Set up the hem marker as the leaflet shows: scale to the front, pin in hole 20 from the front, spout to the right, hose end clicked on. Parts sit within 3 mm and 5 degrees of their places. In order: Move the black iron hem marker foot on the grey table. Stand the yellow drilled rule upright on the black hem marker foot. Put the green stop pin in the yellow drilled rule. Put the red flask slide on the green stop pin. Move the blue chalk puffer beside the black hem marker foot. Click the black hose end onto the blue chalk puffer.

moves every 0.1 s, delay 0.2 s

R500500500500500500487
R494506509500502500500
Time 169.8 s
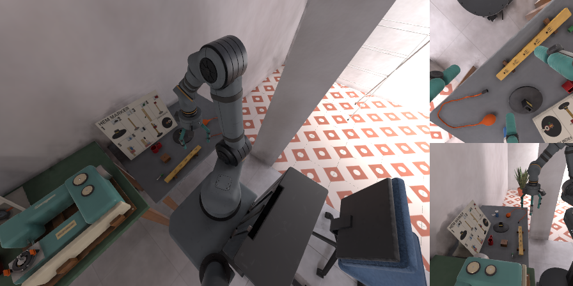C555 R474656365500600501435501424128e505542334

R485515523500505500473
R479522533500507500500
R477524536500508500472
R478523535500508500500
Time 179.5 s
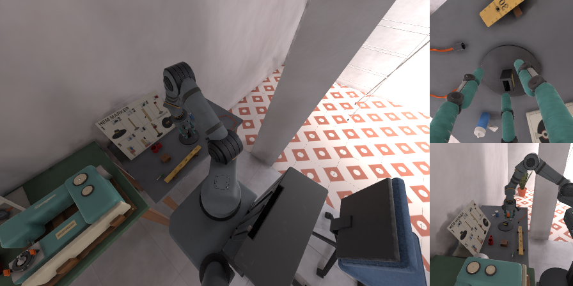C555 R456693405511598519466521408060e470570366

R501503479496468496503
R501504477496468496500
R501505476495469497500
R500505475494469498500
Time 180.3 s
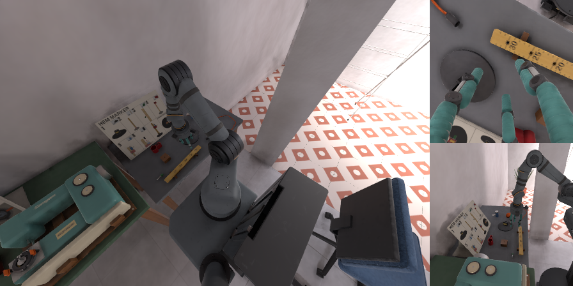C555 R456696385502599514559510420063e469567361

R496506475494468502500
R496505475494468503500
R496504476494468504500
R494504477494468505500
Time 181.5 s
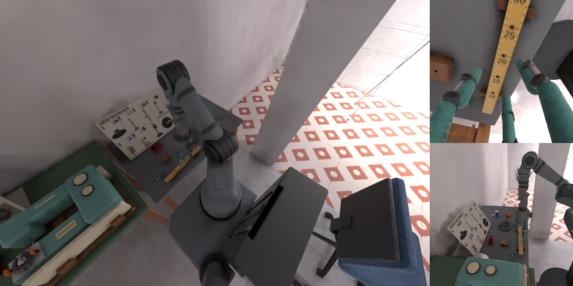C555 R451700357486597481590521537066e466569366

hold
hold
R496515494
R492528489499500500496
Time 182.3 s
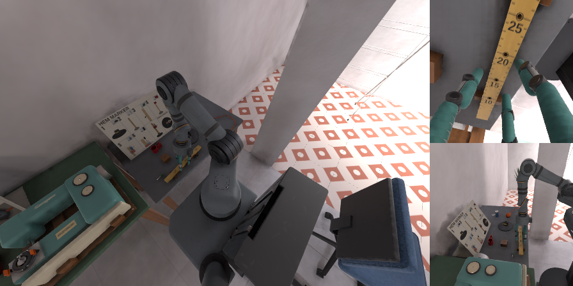C555 R449711353486597480590521538062e462580365

R500500500
hold
R501500500500500500466
hold
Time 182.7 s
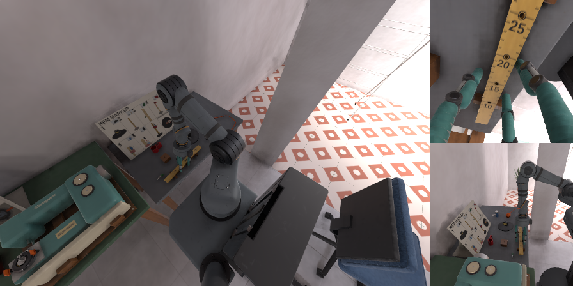C555 R448712353485597480590521538062e462581365

R500500500
hold
hold
hold
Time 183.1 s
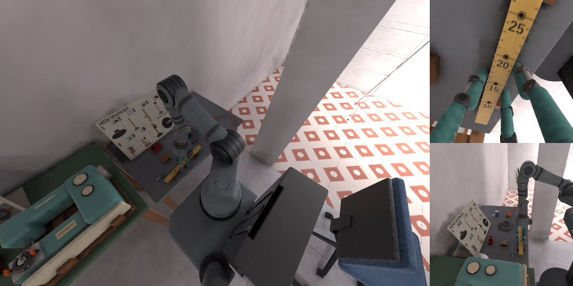C555 R448712353485597480590521538042e462581365

hold
hold
R500497500
R500480500
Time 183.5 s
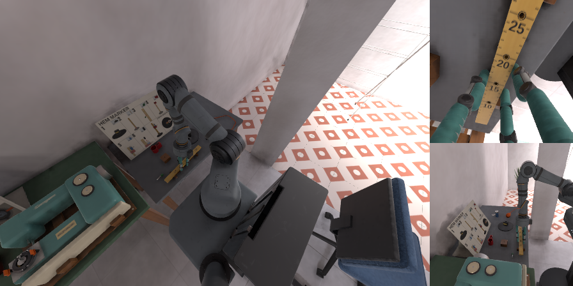C555 R448712353485597480590521538041e462581365

R500466500
R500474499
R500491499
hold
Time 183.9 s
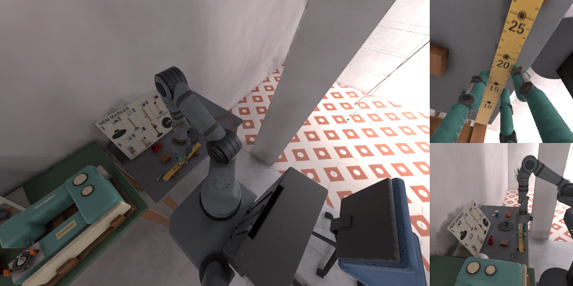C555 R448702353485597480590522538040e463572364

hold
R500485511509502497500
R500470521517505494500
R500463523521506492500
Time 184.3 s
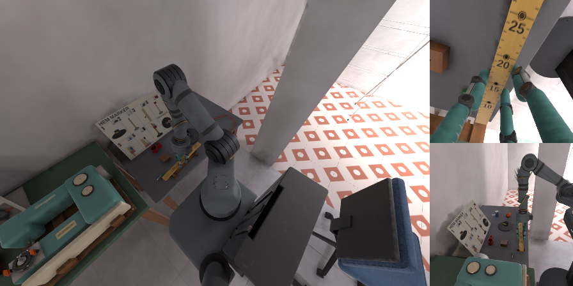C555 R449700354487598484591518538040e463569361

R500465525521507491500
R500466527521508490500
R500468528521509490500
R501468528520510489500
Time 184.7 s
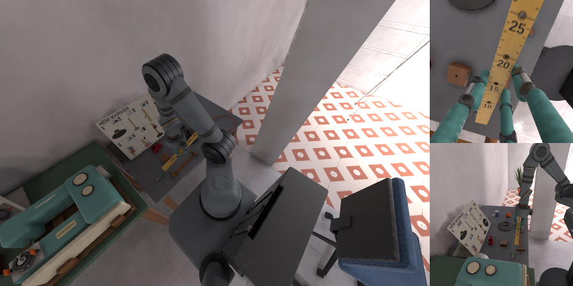C555 R448685366498599515595497530040e463555346

R501469528519511489500
R502472529518511487500
R502475531518511486500
R502480531516512485500
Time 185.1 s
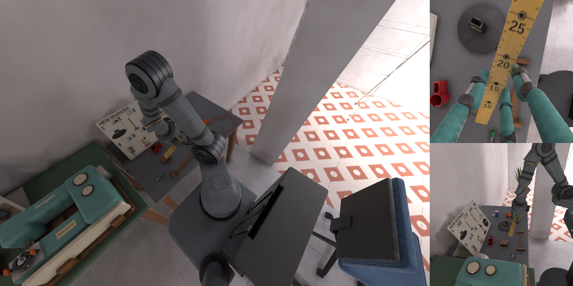C555 R449672378518590540596475512040e457552339

R502484531514511483500
R502488530512510482500
R502492530510509481500
R502495530509508480500
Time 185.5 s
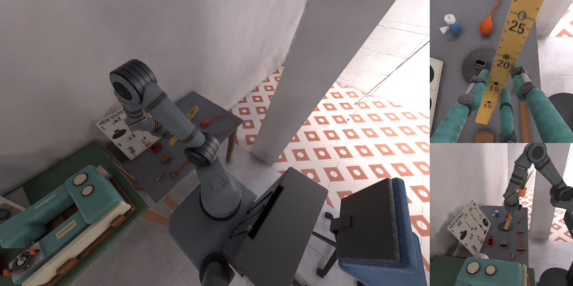C555 R450666392546573550588453489040e443560341

R502498531508506479500
R502501531507505478500
R503503531506504477500
R502504531505502477500
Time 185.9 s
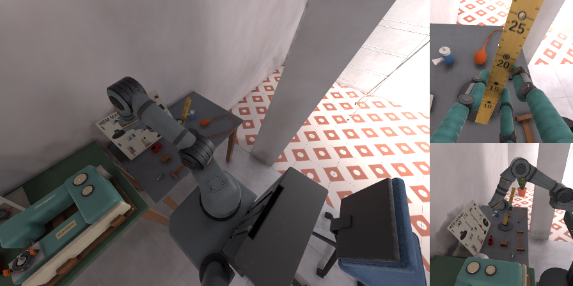C555 R451665405571550550567431475040e428579350

R502504529505500478500
R502503518504499486500
R501501506502499494500
hold
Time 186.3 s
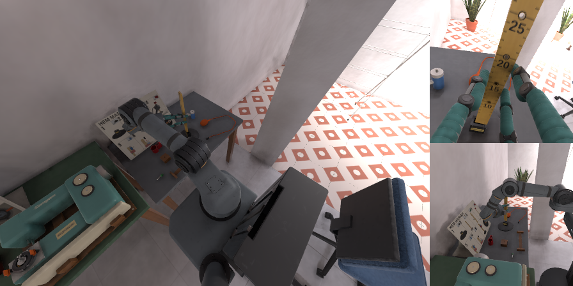C555 R453666416583525550544416468040e422603355

hold
R499507500500499501500
R499513499499498501500
R500514499
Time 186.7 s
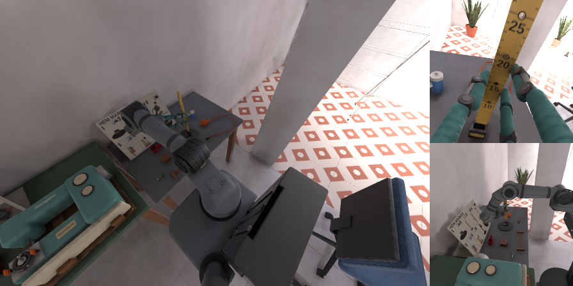C555 R452667416582524551544416468040e422604355

R500514500
R500521500
R500527500
R500523500
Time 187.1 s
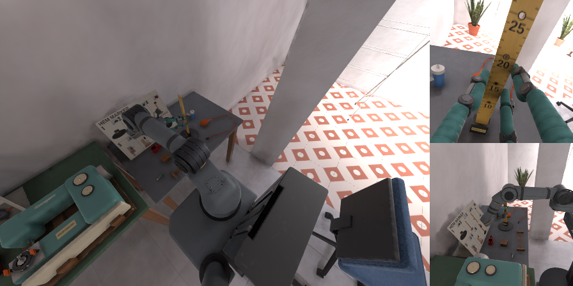C555 R452674416582525552545416469040e421610355

R500514500
R500506500
hold
hold
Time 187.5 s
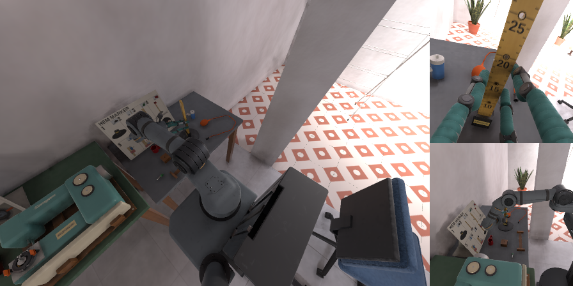C555 R452681416582525552545416469040e421616355

R500501500500500500520
hold
hold
hold
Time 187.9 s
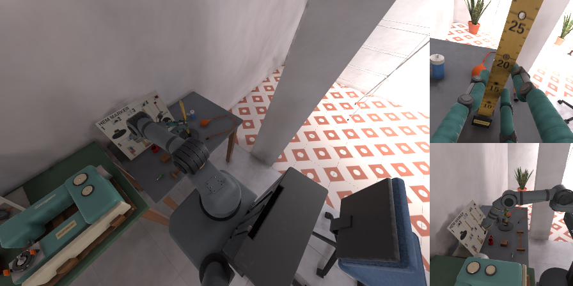C555 R452681416582524552545416469045e421617355

hold
hold
R493498496
R482495488
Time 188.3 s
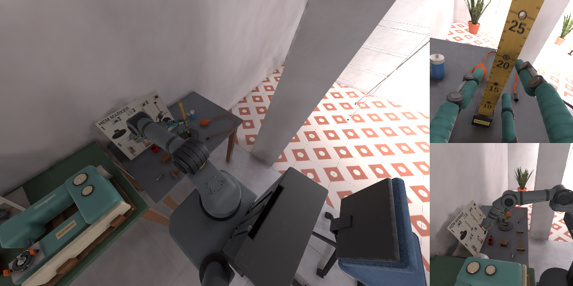C555 R452681416582525552545416469060e421617355

R477496480503502506500
R483502475508506516497
R493507474512509523495
R501510475513512526500e508468498
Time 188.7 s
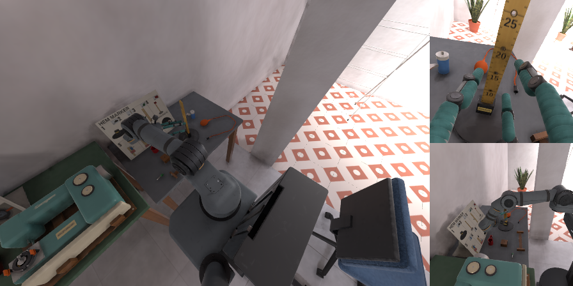C555 R445681408581531551552423463059e417613350

R504512474513515527500
R506513473513518526500
R504512471512520525496
R502511471512521524500
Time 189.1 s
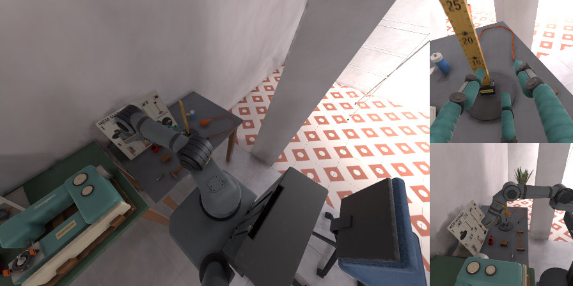C555 R445686397574551543566457438055e421599349

R500511471512523523500
R499511472511524522500
R496511473510524521497
R493511473510525521500
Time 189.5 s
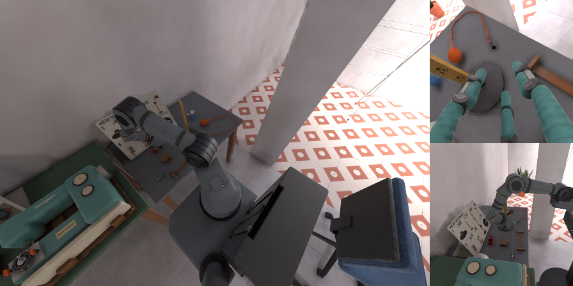C555 R445690384566568532551491414051e426590347

R491510474509526520500
R490509474508527518500
R488509475508528517497
R487509476508529517500
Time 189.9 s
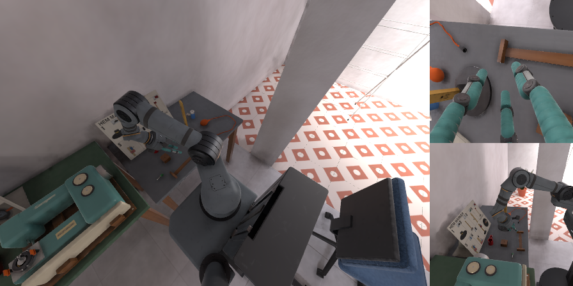C555 R442695373553582520514515402048e431584346

R486509477508530517500
R485508477507529515500
R484508478506530514500
R483508478505530514500
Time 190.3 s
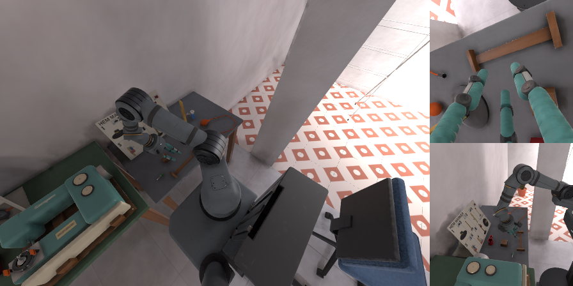C555 R436698362539591511468525409045e436580344

R484507479504531514500e514497497
R485507480504531513500e515497495
R485506481504532512500
R485505482503532511500
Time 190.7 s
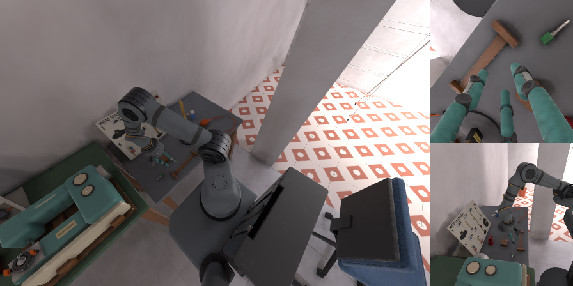C555 R429701353524597504426521436045e440579341

R485505484502532510500
R486505485502532510500
R487504486502532509500
R488503487501532509500
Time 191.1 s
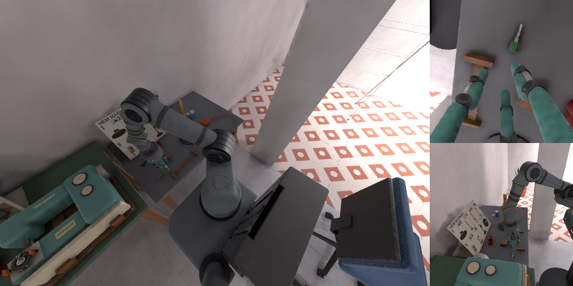C555 R423703346510600500403509478045e443577338

R491502491501525507500
R496501496
R500500499500503501500
R500500500
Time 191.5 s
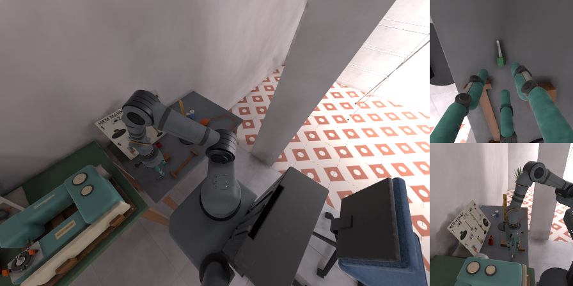C555 R419704342500600501401500513045e445577336

hold
R498508499499500500494
R496522498500501500500
R495528498500501500490
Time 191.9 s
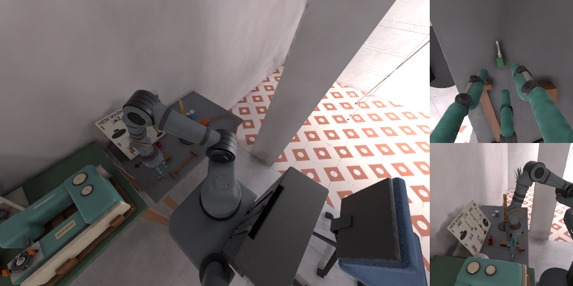C555 R419705342500600500401500513045e445578336

R497524499500501500500
R500515500
R500506500e503507500
Re505501499
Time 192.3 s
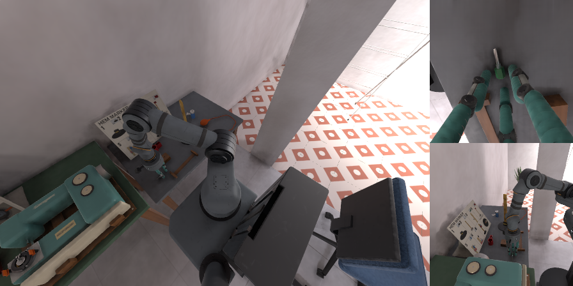C555 R418715341500600500401500515035e440586336

hold
hold
R500500500500500500474
hold
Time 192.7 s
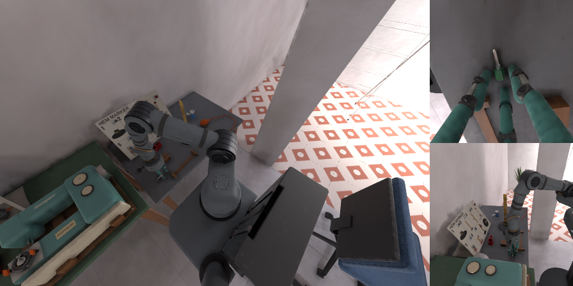C555 R418715341500600500401500515035e441587336

hold
hold
hold
hold
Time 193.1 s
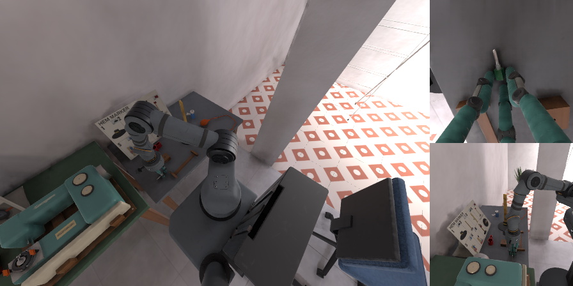C555 R418716341500600500401500515020e441587336

hold
hold
R500490500
R500471500
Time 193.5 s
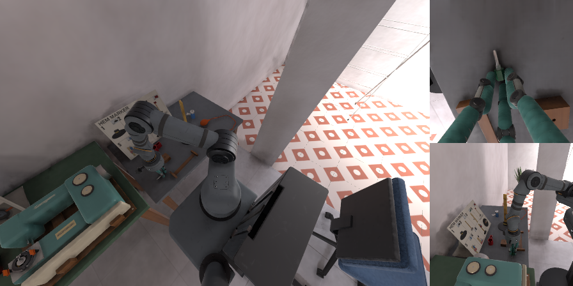C555 R418716341500600500401500515018e441587336

R500468499
R501482499
hold
hold
